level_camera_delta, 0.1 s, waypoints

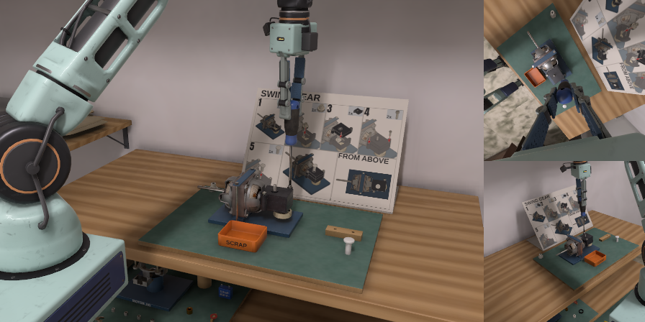R 110 246 1036, 0 100 -1, 63 0 77, 31. Base. Camera 533, 0 34 94, 100 0 0

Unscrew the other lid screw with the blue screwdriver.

R500504498500441501471 B500500500
